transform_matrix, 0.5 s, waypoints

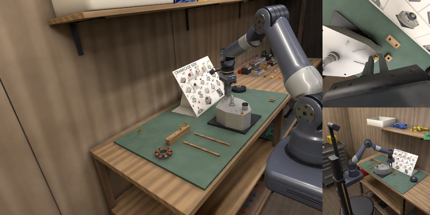R 520 -286 125, 0 0 -100, 82 -58 0, 17. Base. Camera -8 766 581, 66 -64 -40, -73 -67 -13
matrix: 0.578 0.816 0.002 0.520 0.816 -0.578 0.001 -0.286 0.002 0.001 -1.000 0.125; gripper: 0.017
base: 0.000 0.000 0.000

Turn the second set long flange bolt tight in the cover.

matrix: -0.123 0.992 -0.001 0.520 0.992 0.123 0.003 -0.287 0.003 -0.001 -1.000 0.125; gripper: 0.000
